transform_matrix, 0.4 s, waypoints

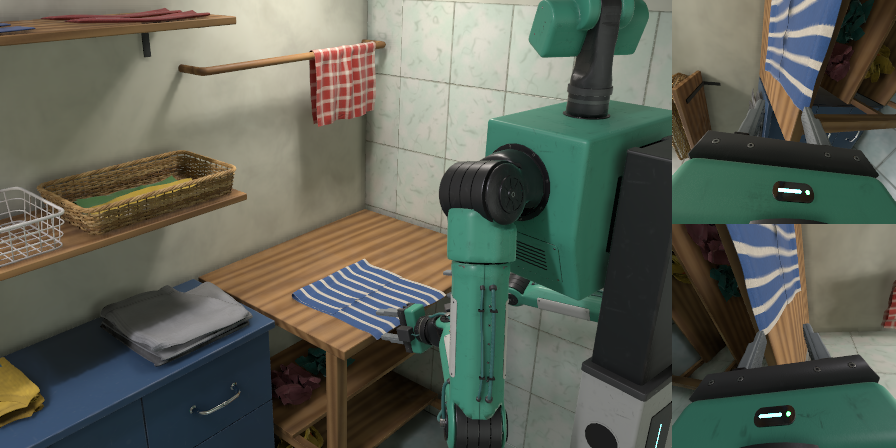R 501 -189 42, 95 14 -28, 27 3 96, 55. L 458 100 40, 95 15 -29, -28 -5 -96, 55. Base. Camera -576 1069 894, 73 -57 -38, -62 -78 0
right matrix: -0.143 0.274 0.951 0.501 0.990 0.030 0.141 -0.189 0.010 0.961 -0.276 0.042; gripper: 0.055
left matrix: 0.155 -0.282 0.947 0.458 -0.988 -0.051 0.147 0.100 0.007 -0.958 -0.287 0.040; gripper: 0.055
base: 0.000 0.000 0.000

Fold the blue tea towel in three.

right matrix: -0.146 -0.022 0.989 0.484 0.989 -0.012 0.145 -0.192 0.008 1.000 0.023 0.007; gripper: 0.060
left matrix: 0.151 0.005 0.989 0.441 -0.989 -0.008 0.151 0.098 0.009 -1.000 0.004 0.005; gripper: 0.060
